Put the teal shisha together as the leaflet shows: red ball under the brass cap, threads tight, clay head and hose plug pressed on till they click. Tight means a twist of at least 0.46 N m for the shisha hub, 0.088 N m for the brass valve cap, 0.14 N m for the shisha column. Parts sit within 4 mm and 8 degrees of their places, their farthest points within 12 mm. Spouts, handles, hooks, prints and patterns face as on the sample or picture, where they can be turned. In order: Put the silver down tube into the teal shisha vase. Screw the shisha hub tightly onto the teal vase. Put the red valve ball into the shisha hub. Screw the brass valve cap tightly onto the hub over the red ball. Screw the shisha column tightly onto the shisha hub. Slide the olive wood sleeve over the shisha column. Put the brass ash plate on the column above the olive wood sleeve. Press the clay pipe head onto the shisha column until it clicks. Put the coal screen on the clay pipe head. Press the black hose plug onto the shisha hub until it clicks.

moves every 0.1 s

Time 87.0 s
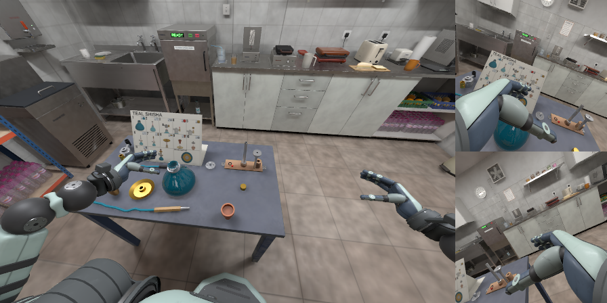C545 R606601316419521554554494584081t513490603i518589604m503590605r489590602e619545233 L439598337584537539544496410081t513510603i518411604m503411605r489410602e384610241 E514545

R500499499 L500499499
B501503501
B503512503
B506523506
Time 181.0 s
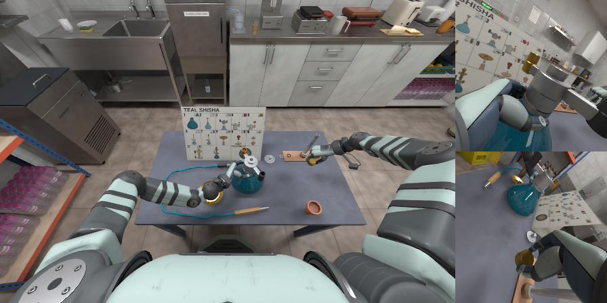C555 R600655346501600501403500525015t513519604i512557605m506537553r492535548e607563288 L524655335597523510510501401051t513489605i518429605m504423605r489413602e423613296 E500555

R476482498500482500500
R477483498500482500500
R477484498500481500500
R477484499500481500500
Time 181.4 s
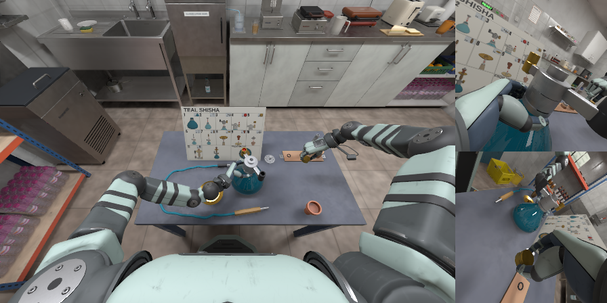C555 R590649345500600501400500497016t513519604i512557605m506538553r492535547e601558292 L524655335597523510510501401051t513489605i518429605m504423605r490413602e423613296 E500555

R478485499500482500500
R478486498500482500500
R479486498500482500500
R479486498500482500500
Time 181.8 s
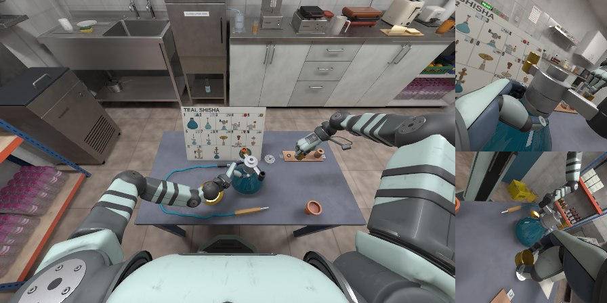C555 R581643345500600501405500469016t513519604i512557605m506538553r492535547e594555297 L524655335597523510510501401051t513489605i518429605m504423605r490413602e424613296 E500555

R479487499500482500500
R479488499500482500500
R479488498500481500500
R484491498500485500500
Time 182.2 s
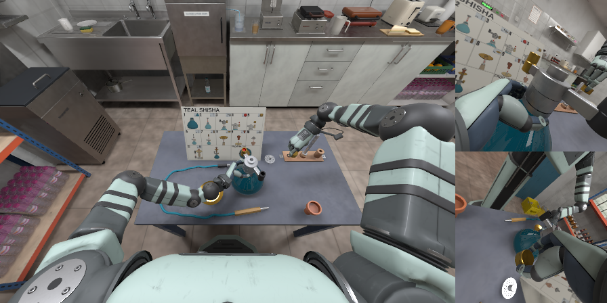C555 R572638345500600500417500444016t513519604i512557605m506538553r492535547e586553300 L524654335597523510510501401050t513489605i518429605m504423605r490413602e424613296 E500555

R492495498
hold
hold
hold
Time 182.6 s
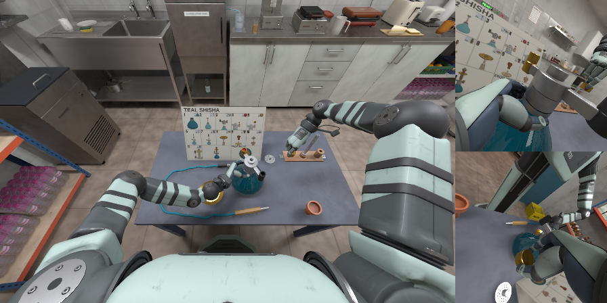C555 R570637345500600500420500439016t513519604i512557605m506538553r492535547e584553301 L524654335597523510510501401050t513489605i518429605m504423605r490413602e424613296 E500555

hold
hold
Lt496474494
hold
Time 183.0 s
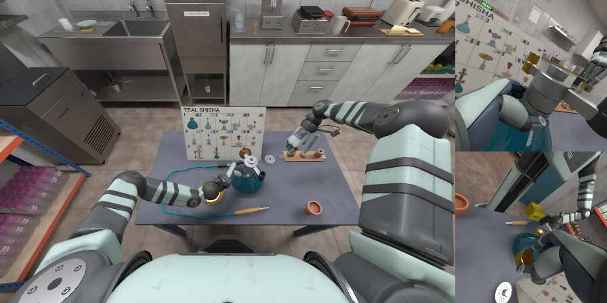C555 R570637345500600500420500440016t513519604i512557605m506538553r492535547e584553301 L525654335597523510510501401050t513489605i518429605m504423605r490413602e424613296 E500555

Rt500518495r500501499
hold
hold
R491495498501492500500
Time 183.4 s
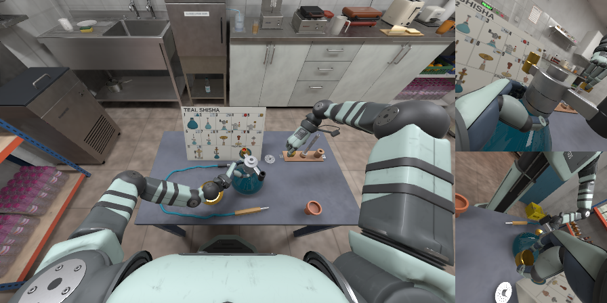C555 R570637345500600500420500440015t512519604i512557605m506538553r492536547e584553301 L525655335597523510510501401050t513489605i518429605m504423605r490413602e424613296 E500555

R483491498501484500500
R479489499500481499500e479498508
R479490499500482499500e479498507
R480490498500482500500
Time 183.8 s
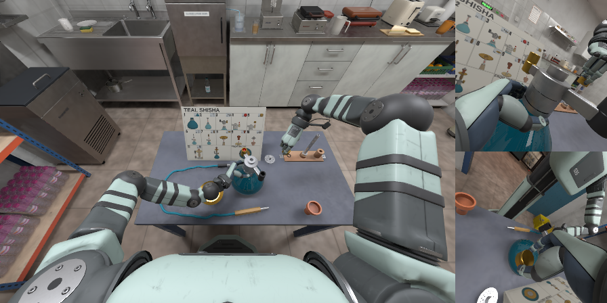C555 R563633346500600501438501421015t511519604i512557605m506538553r492536547e576551304 L525654335597523510510501401050t513489605i518429605m504423605r490413602e424613296 E500555

R481491498500481500500
R481491498500481500500
R480492498500482500500
R480492498500482500500
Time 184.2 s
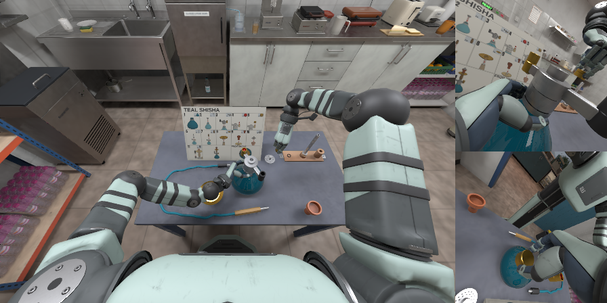C555 R554630346500600501463501407015t511519604i512557605m506538553r492536547e567550306 L525654335597523510510501401050t513489605i518428605m504423605r490413602e424613296 E500555

R481492498500482500500
R481491498501482500500
R481492498501481500500
R480492498500481500500
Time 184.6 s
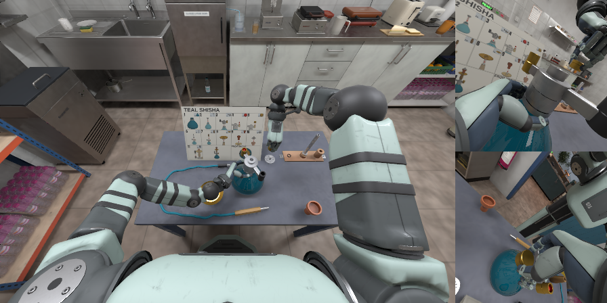C555 R546627346500600501490501400015t511519604i512557605m506538553r492536547e558549307 L525654335597523510510501401050t513489605i518428605m504423605r490413602e424613296 E500555

R480492498500482499500
R480492498500482500500
R480492498500482500500
R480493497500482500500
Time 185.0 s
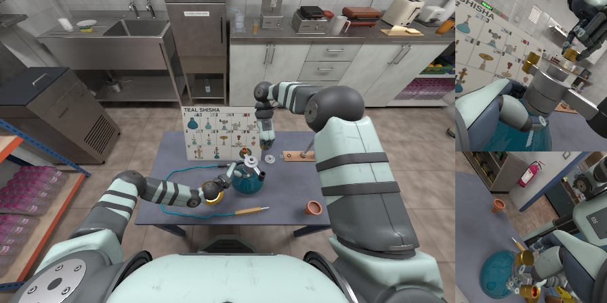C555 R537624346500600501518501402015t511519604i512557605m506538553r492536547e548549307 L525654335597522510510501401050t513489605i518429605m504423605r490413602e424613296 E500555

R479493497500481500500
R479492498500481500500
R478493498500482500500
R476496498501482500500 Lt497474494m499511499r500503500
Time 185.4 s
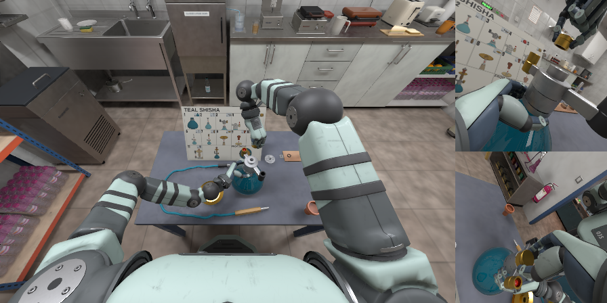C555 R528621346500600501545501411015t511519604i512557605m506538553r492536547e539550306 L525654335597522510510501401050t513489605i518428605m504423605r490413602e424613296 E500555

R476500498501483500500e477508497
R481507498500487500500
R487513498500492500500 Lr500505501
R494510498500496500500
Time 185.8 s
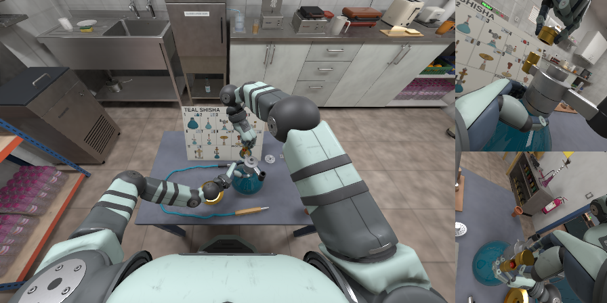C555 R519624346500600501562501422015t511519604i512557605m506538553r492536547e532554305 L525654335597522510510501401050t513489605i518429605m504423605r490413602e424613296 E500555

hold
hold
hold
Rt502518495
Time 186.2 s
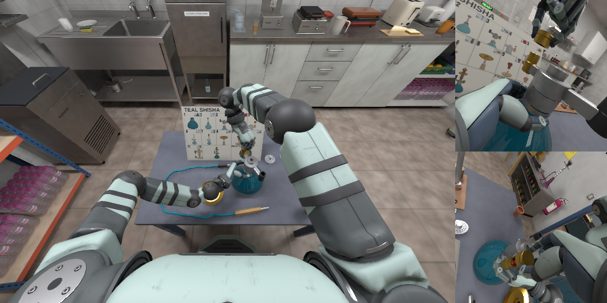C555 R519625346500600501563501422015t511519604i512557605m506538553r492536547e531554305 L525654335597522510510501401050t513489605i518429605m504423605r490414602e424613296 E500555

R501499498
R503499498
hold
hold
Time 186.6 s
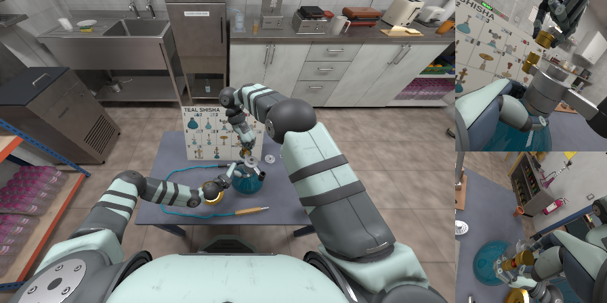C555 R519625346500600501563501422015t512519604i512557605m506538553r492536547e531554305 L525654335597522510510501401050t513489605i518429605m504423605r490414602e424613296 E500555

hold
R500505499500500498500
R500510500500500497500
R500511499500500498500
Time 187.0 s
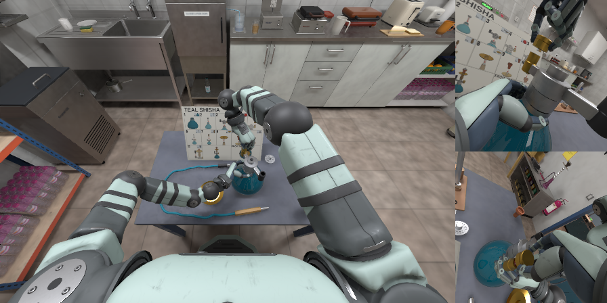C555 R519627346502600501563499422015t512519604i512557605m506538553r492536547e530557305 L525654335597522510510501401051t513489605i518429605m504423605r490414602e424613296 E500555

R501509499
R501508498500500499500
R500507498500501499500
R500506497500510500500e509514506
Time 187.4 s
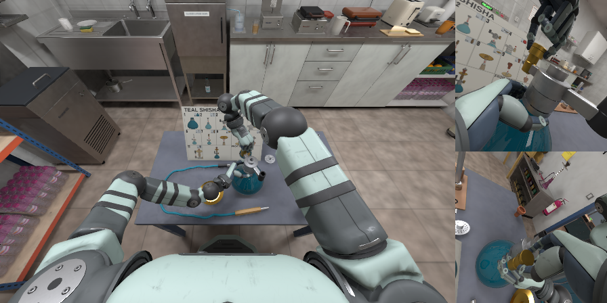C555 R519631347504600500562498422016t511519604i512557605m506538553r492536546e530560306 L525654335597522510510501401051t513489605i518429605m504423605r490414602e424613296 E500555

R501501498501522500500
R502501498501535500500
R502501498500545500500t504518495
R501500498500550501500
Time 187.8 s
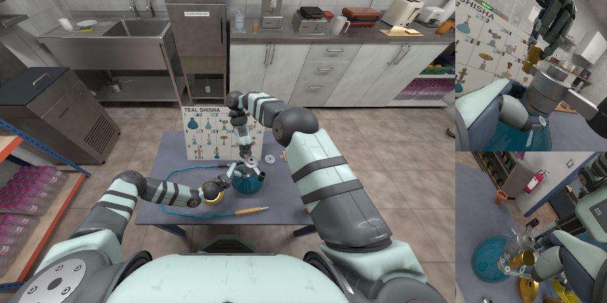C555 R519632346504600500520499402015t511519604i512557605m506538553r492536547e539562309 L525655335597522510510501400051t513489605i518429605m504423605r490414602e424613296 E500555

R501500498500551501500
R502501499500551500500
R501500499500551500500
R501500498500551501500
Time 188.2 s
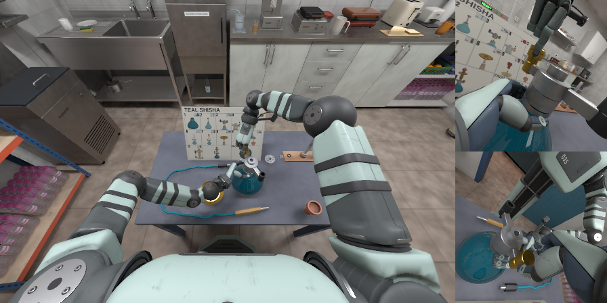C555 R519632346502600498447499415015t512520604i512557605m506538553r492536546e555555309 L525655335597522509510501400051t513489605i518429605m504423605r490414602e424613296 E500555

R501500498500552501500
R501500499500551500500
R501500499500551500500
R501500499501551500500e535485484
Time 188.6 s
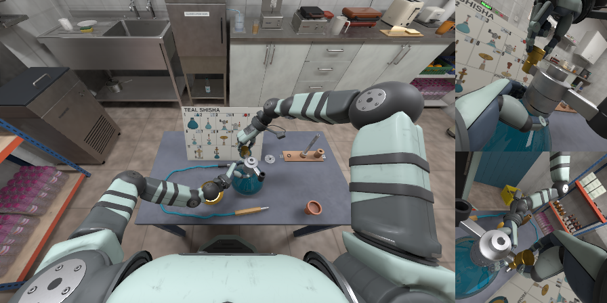C555 R519632347499600498403498476015t513520604i512557605m506538553r492536547e571545303 L525655334597522509509501400050t513489605i518429605m504423605r490414602e424613296 E500555

R501500499501551500500
R501500498500551500500
R501501499500550500500
R501501499500550500500
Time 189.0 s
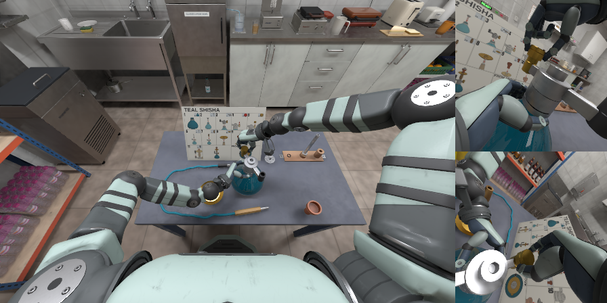C555 R519632347497600499413498550015t513520604i512557605m506538553r492536546e580539297 L525654335597522509509501400050t513489605i518429605m504423605r490414602e424613297 E500555

R501500498500550500500
R500500499500549500500
R500501499501548500500t500517496e460491506
R500500499501548500500
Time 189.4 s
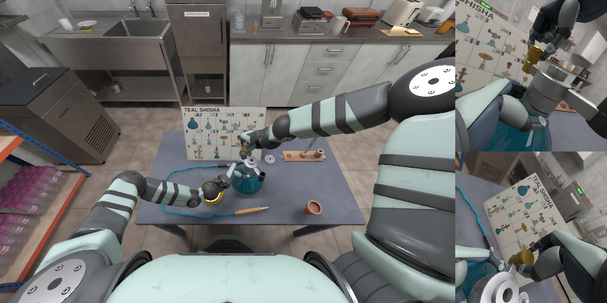C555 R519632347496600502469497595015t513519604i512557605m506538553r492536547e570533297 L525654335597522509509501400050t513489605i518429605m504423605r490414602e424613297 E500555

R500500499500548500500
R501500500500550499500
R501500500500550499500
R501500500501551500500
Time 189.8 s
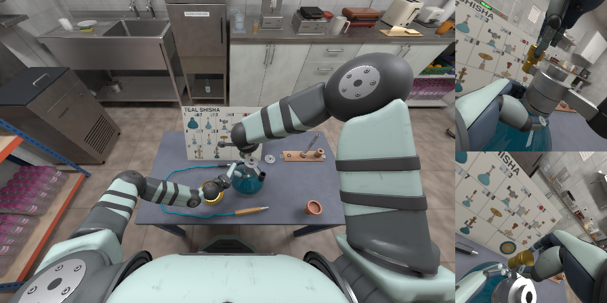C555 R519632347498600503541498591016t512518604i512556605m506538553r492536546e546534299 L525654335597522509509501400051t513489605i518429605m504423605r490414602e424613297 E500555

R501500499501550500500
R501500499500542500500
R500500499500532500500e471516500
R500500499500519500500 Lt498474494i499517498
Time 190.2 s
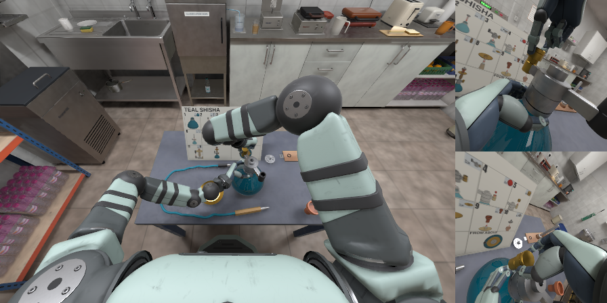C555 R519632347500600504586498550016t511518604i512556605m506538553r492536547e531541300 L525655334597522509509501400051t513489605i518429605m504424605r490414602e424613297 E500555

Rt504520495i503484495
hold
hold
Rt504517496i502486496
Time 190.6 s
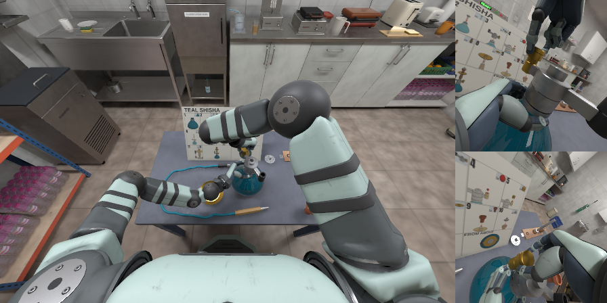C555 R519632347500600504589498545016t511518604i513556605m506538553r492536546e529543300 L525655335597522509509501400050t513489605i517429605m504424605r490414602e424613297 E500555

Rt501507499i500494499
Rt500499500i499500500
Ri500501500
hold
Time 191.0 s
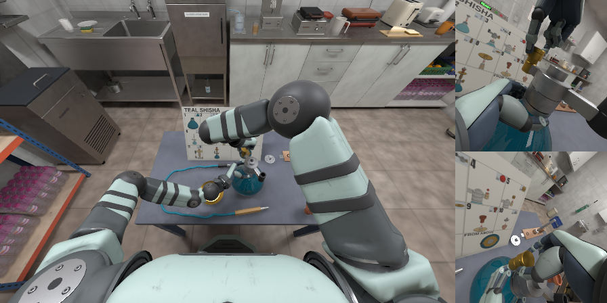C555 R519632347500600504589498545019t510516604i512558605m506538553r492536547e529543300 L525655334597522509509501400050t513489605i517429605m504424605r490414602e425613297 E500555

Rt501500500i501500500
Rt501498500i501502500
R501500499t501494500i500507500m500499502r500499502
Rt502491500i500511500m500500505r500498505
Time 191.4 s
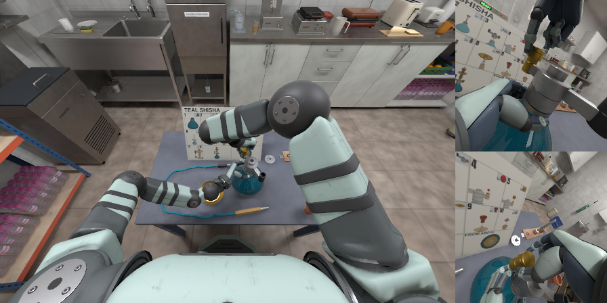C555 R519633347500600504589498545022t511514604i513560605m506537553r492536547e529543300 L525655334597522509509501400050t513489605i517429605m504424605r490414602e425613297 E500555

Rt501494500m500500506r500498506
Rt501498500m500500505r500499505
Rm499500504r500499504
Rt501501500m499499503
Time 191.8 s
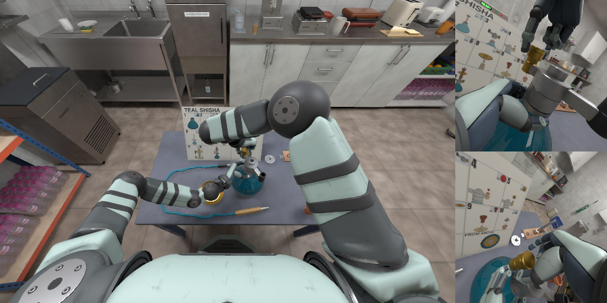C555 R519633347500600504589498545032t512509604i513569605m506537560r492534554e529543300 L525655334597522509509501400050t513489605i517429605m504424605r490414602e425613297 E500555

Rm500500503
Ri499500500r500500501
R500499499500496500500m500500501
R500499499499491500500
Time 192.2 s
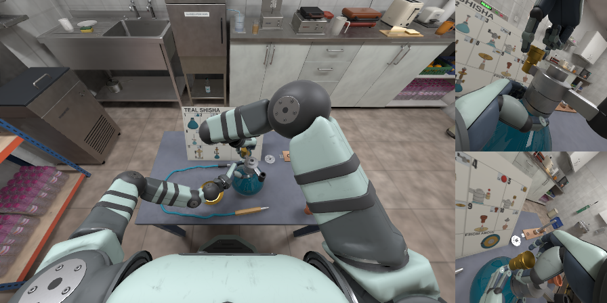C555 R519633347500600504588498547031t513509604i512569605m505537562r492533555e529542300 L525655334597522509509501400050t513489605i517429605m504424605r490414602e425613296 E500555

R500499498498488500500
R500499498498487501500
R501499499498475500500
R501499499499460500500
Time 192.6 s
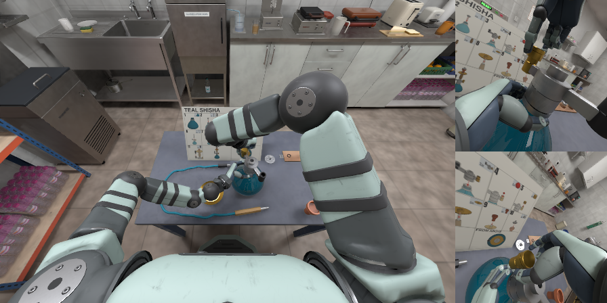C555 R519632347500600501573499568031t513509604i512569605m505537563r492533555e534538299 L525655334597522509509501400050t513489605i517429605m504424605r490414602e425613296 E500555

R501499498500452500500
R501499498500451500500
R501500499500450500500
R501500499500449500500
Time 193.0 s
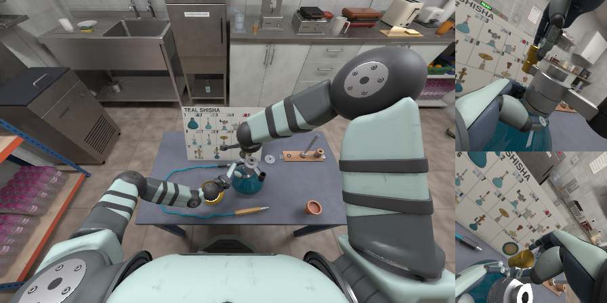C555 R519633347500600501508499600031t513509604i512569605m505537563r492533555e552530297 L525655335597522509510501400050t513489605i517429605m504424605r490414602e425613297 E500555

R500499499499450500500
R500499499499450501500
R500500500500449501500
R500500500500449500500
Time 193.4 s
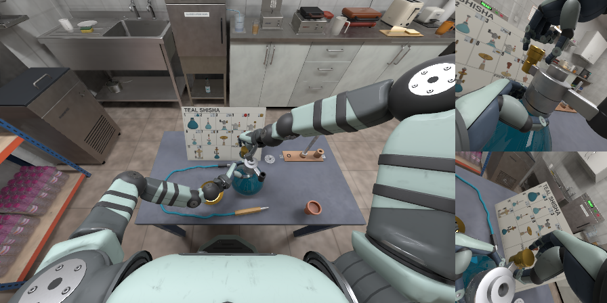C555 R519632347500600500438500578031t513509604i512569605m505537563r492533555e573533296 L525655335597522510510501400050t513489605i517429605m504424605r490414602e424613297 E500555

R500499500500449500500
R500499499500450500500
R500500499500449500500
R499500499500449500500
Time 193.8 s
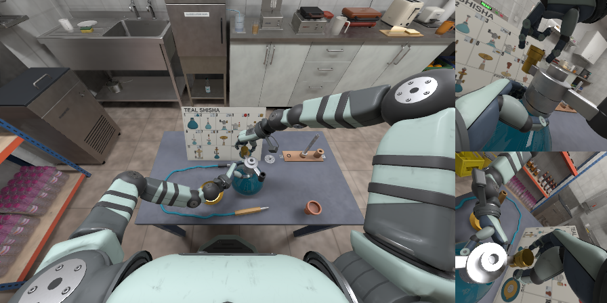C555 R519632347500600501401500513031t513509604i512569605m505537563r492533555e574539300 L525655335597523510510501400050t513489605i517429605m504424605r490414602e424613297 E500555

R500500499500450500500
R500499498500450500500
R500499498500450499500
R499499498500450499500
